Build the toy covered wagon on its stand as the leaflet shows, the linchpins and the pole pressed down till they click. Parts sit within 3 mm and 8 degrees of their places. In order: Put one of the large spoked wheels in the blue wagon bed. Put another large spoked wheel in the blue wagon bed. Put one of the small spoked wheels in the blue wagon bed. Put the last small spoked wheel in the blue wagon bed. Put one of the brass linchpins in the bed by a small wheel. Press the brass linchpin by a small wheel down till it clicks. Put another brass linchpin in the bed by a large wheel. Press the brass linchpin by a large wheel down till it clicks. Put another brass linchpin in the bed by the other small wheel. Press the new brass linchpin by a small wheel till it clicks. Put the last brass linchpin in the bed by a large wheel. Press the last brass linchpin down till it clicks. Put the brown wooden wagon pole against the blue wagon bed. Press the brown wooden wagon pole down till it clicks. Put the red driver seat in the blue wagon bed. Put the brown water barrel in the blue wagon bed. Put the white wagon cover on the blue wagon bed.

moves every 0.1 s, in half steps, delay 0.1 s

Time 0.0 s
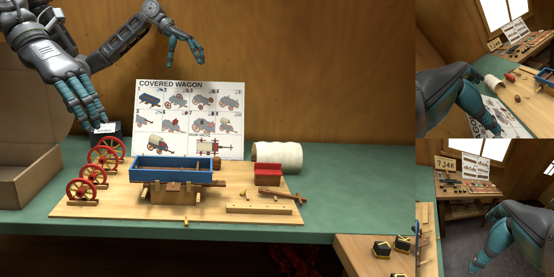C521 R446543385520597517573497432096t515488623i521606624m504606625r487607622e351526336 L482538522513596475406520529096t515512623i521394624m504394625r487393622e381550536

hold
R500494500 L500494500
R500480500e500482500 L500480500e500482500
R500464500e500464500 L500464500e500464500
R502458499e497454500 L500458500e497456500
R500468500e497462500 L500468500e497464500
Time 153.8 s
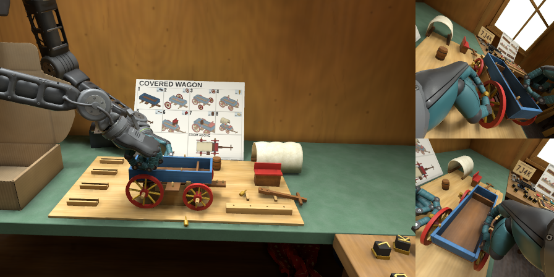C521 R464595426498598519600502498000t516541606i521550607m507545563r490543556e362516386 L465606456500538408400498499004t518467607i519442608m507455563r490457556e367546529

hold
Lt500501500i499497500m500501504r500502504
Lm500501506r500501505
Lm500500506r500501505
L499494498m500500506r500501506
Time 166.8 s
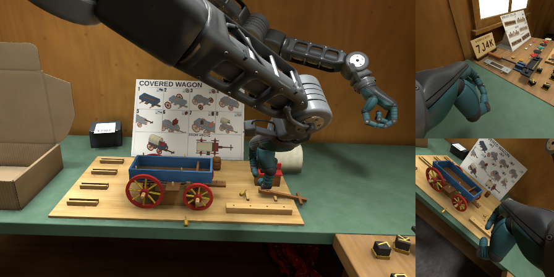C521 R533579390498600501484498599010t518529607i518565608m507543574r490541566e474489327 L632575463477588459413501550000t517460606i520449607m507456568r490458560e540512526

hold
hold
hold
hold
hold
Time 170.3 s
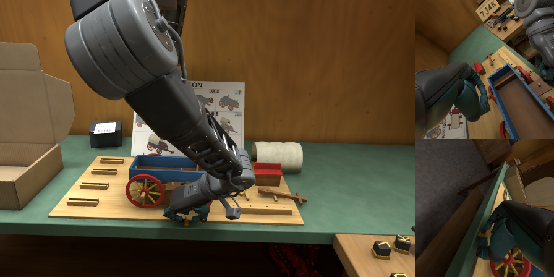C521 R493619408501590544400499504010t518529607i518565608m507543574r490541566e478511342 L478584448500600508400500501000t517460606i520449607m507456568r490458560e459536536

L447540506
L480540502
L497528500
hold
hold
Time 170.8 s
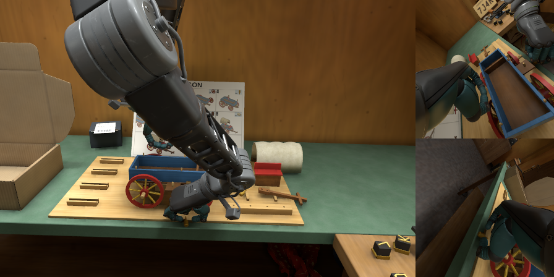C521 R493619408501590544400499504010t518529607i518565608m507543574r490541566e478511342 L471591449500600508400500501000t517460606i520449607m507456568r490458560e456535536

hold
R498512504500502500500
R497524508500504500500
R494526511500504500500
R495520510
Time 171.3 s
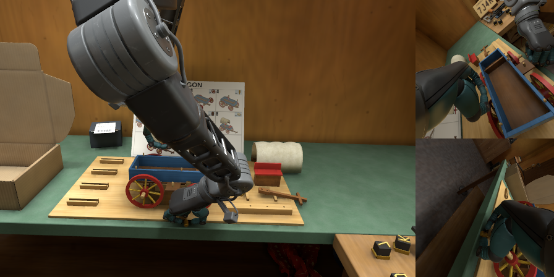C521 R493622409502590544400499506010t518529607i518565608m507543574r490541566e478513344 L471591449500600508400500501000t517460606i520449607m507456568r490458560e456535536

hold
hold
hold
Rt500505500i500496501
R500502500
Ri500496501
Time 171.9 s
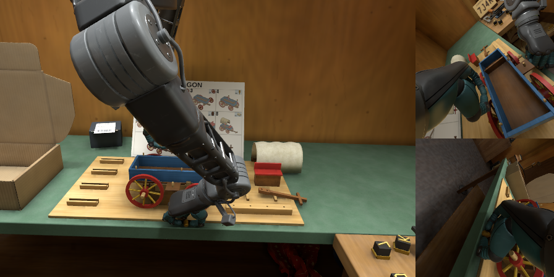C521 R492623410502590544400499506006t517532606i518562608m507543574r490541566e478514345 L471591449500600508400500501000t517460606i520449607m507456568r490458560e456535536

Ri500495500
Rt500501500i501495500
Rt500497500
Rt500498500i500499500
Rt500502498i500498499m500500498r500500499 Li500501500
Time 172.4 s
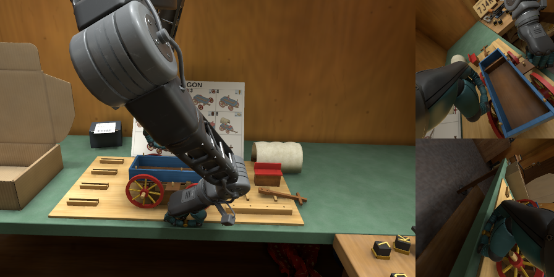C521 R492623410502590544400499506004t517532606i519558607m507543574r490541566e478514345 L471591449500600508400500501000t517460606i520449607m507456568r490458560e456535536

Rt501507498i501495498m500500497r500500497
Rt501507497i501494497
Rt501506498m500500497r500500497
Ri501494498m500500497r500500497 Li500502499
Rm500500497
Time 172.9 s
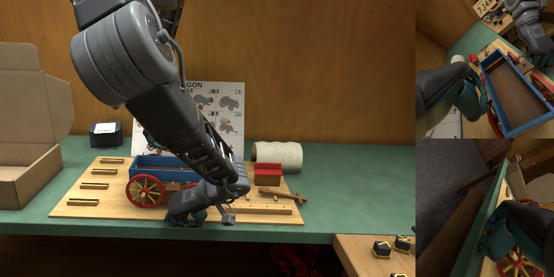C521 R492624410502590544400499506000t518535605i519557607m507544570r490541562e478514345 L471591449500600508400500501000t517460606i520449607m507456568r490458560e456535536

Rm500500497r500500497
Rm500500497r500501497
R502490496
R502470487500502500500m500500497r500501497
R501444486496508501500t500505498m500500497
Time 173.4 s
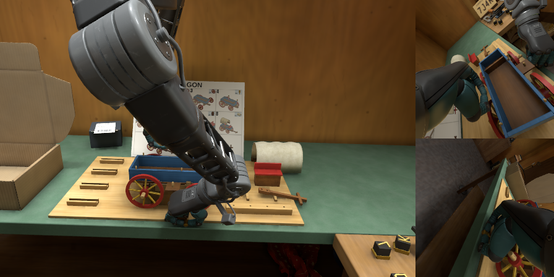C521 R492621409502590544400499507000t518535606i519557607m507544566r490542558e478512343 L471591449500600508400500501000t517460606i520449607m507456568r490458560e456535536

R501420492489520502500t500503499i501496498r500501498
R503408503484528503500t500502499m500501499r500501500
R504408507483532505500t500503499e484450458
R504422507483534507500i500495498e488458468
R504440507484536512500t500505498e492470478
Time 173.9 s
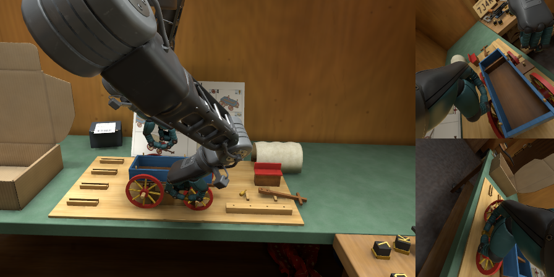C521 R493599408508595529405498530001t517534606i519557608m507545564r490543557e473500332 L471591449500600508400500501000t517460606i520449607m507456568r490458560e456535536

R504458507485534513500t501506497i501494497m500500499r500500499
R504470507486534515500t501504499i501496498 L500500500
R502478506486534515500t501503499i501497498m500500501r500499500
R502484506486534515500t500503499r500499501
R505488506488534516500m500500502r500499502
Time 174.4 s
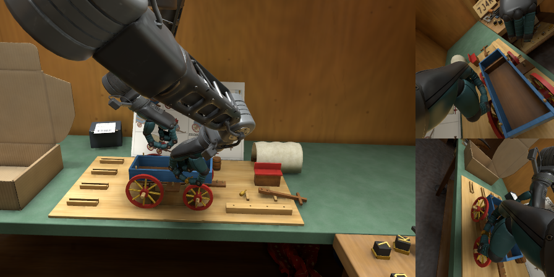C521 R494591409502599514419493558001t518534606i519557608m507545564r490542557e472497330 L471591449500600508400500501000t517460606i520449607m507456568r490458560e456535536

R505492506486534518500
R505494506486532518500
R505496506488532516500
R505496503488534516500
R505498503488534516500
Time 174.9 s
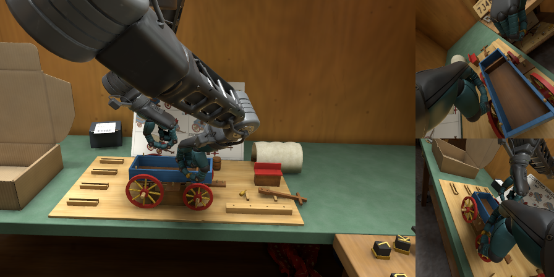C521 R494590410489599504441490580001t517534606i519557608m507545565r490542558e472498330 L471591449500600508400500501000t517460606i520449607m507456568r490458560e456535536

R505500503489534518500
R505502506489532518500e507500502
R505502503490532519500
R507500502490534519500
R505500503493534519500
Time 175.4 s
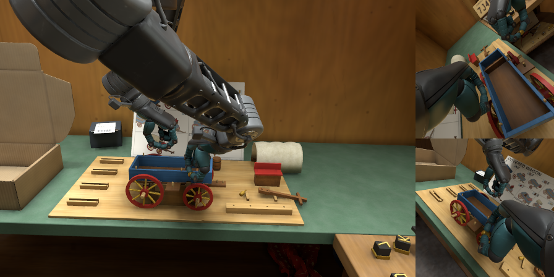C521 R495590411472596500469491595001t517534606i519557608m507545565r490542558e473498331 L471591449500600508400500501000t517460606i520449607m507456568r490458560e456535536

R505502503493534519500
R504502502495534518500
R504500502496534520500
R504502499497534521500
R506502500499534520500
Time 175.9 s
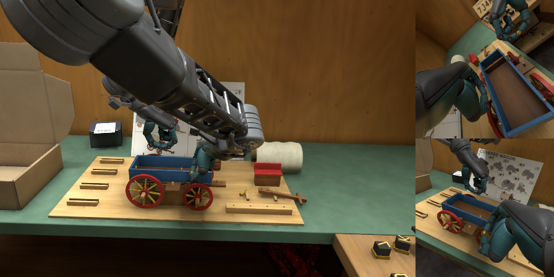C521 R496590411456590506501493600001t517534606i519557608m507545565r490542558e470499331 L471591449500600508400500501000t517460606i520449607m507456568r490458560e456535536

R504502502500526516500
R501502502501514507500
hold
hold
hold
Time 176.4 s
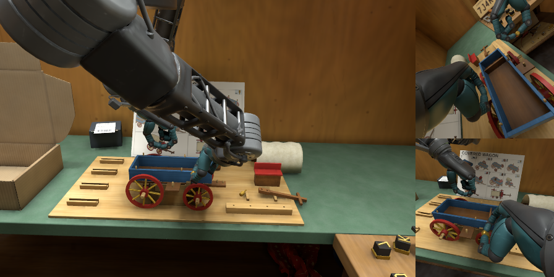C521 R496590412451586512514494599001t517534606i519557608m507545565r490542558e469499330 L471591449500600508400500501000t517460606i520449607m507456568r490458560e456535536

hold
hold
R497500500
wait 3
R503500500501514510500
R503502500502526517500
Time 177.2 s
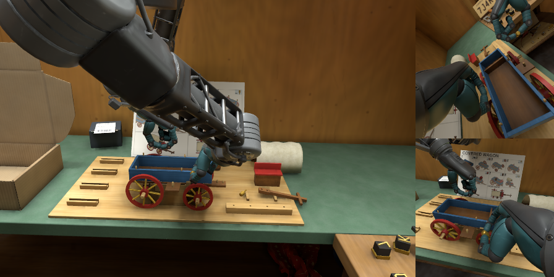C521 R496590412451586513514494599001t517534606i519557608m507545565r490542558e468499330 L471591449500600508400500501000t517460606i520449607m507456568r490458560e456535536

R504502499504534520500e489498496
R504502499504534520500
R504502499506534519500
R500504500509534519500
R500504500509534519500
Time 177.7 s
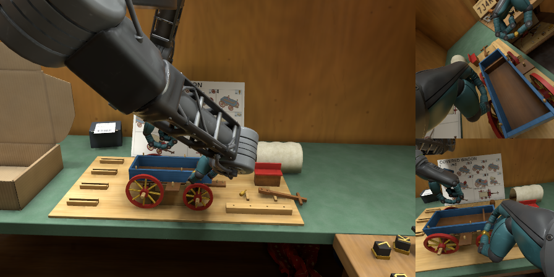C521 R497590413443575532543495590001t517534606i519557608m507545565r490542558e464500330 L471591449500600508400500501000t517460606i520449607m507456568r490458560e456535536

R502502499509534519500
R502502499510534518500
R499504498513534518500
R500504500513534518500
R500504500512534516500
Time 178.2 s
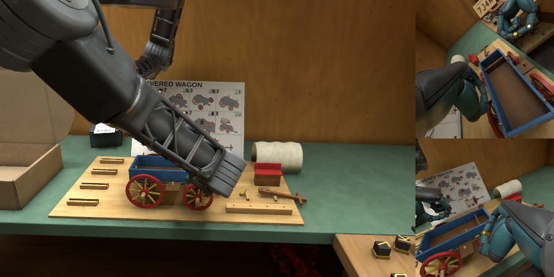C521 R498590413444561556569496572001t517534606i519557608m507545565r490542558e457502330 L471591449500600508400500501000t517460606i520449607m507456568r490458560e456535536

R498504501513534515500
R498506501515534517500
R498506501515534517500e452518512
R500506503513534515500e444522518
R497508503513534515500e442524522
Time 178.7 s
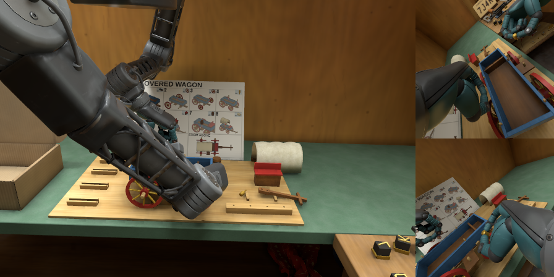C521 R498591414457545578588501548001t517534606i519557608m507545565r490542558e447505332 L471591449500600508400500501000t517460606i520449607m507456568r490458560e456535536

R497508503513534515500t501503499m500500501e442524525
R497508503515534514500e439524530
R495512504516534512500e438528538
R498516504518534511500e439534548
R498522507518534508500e438538560
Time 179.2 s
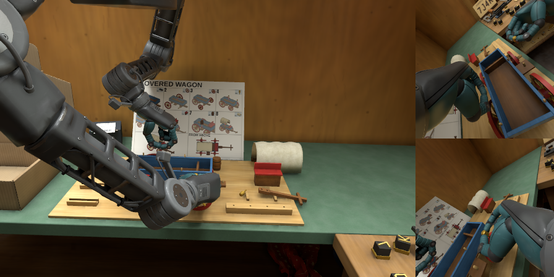C521 R499593415478530593598508520002t518534607i519557608m507545566r490542558e431513341 L471591449500600508400500501000t517460606i520449607m507456568r490458560e456535536

R497528508517532504500e447540567
R496534511515528502500e459540571
R499538517510518502500e477540565
R502538520e492536555
R502524514
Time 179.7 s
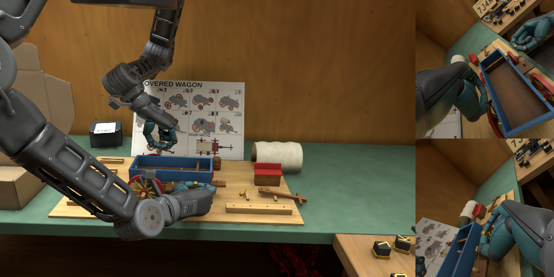C521 R499600417499517599599510499002t518534607i519557608m507545566r490542558e423523358 L471591449500600508400500501000t517460606i520449607m507456568r490458560e456535536

hold
hold
hold
R503502497502500499500t501504498i500496498 L500504500
R506504492t501506497i501494497m500500499e501508513 L499510498
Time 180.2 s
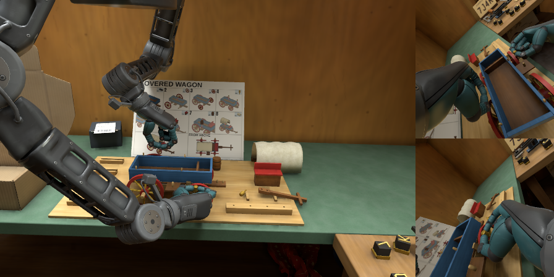C521 R499602418499517599599510499002t518534607i519557608m507545566r490542558e423524359 L471591449500600508400500501000t517460606i520449607m507456568r490458560e456535536

R508504491502502499500m500500498r500501499 L499512498
R505504493502502499500t501507497r500501498 L500512500
Ri501494497m500500498 L500512500
L500512497
L499512498500502500500
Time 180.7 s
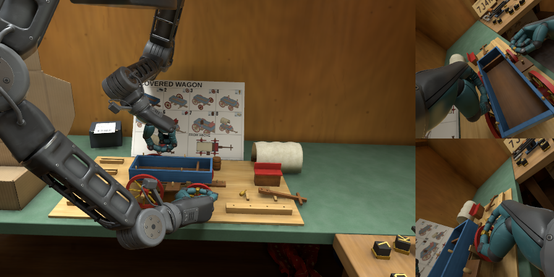C521 R501603416501516599600509498001t518535606i519556608m507545564r490543556e423525361 L471594449500600508400500501000t517460606i520449607m507456568r490458560e456535535

R499500498 L499512498
L500512500
L499510498
L500506500i500501499
hold
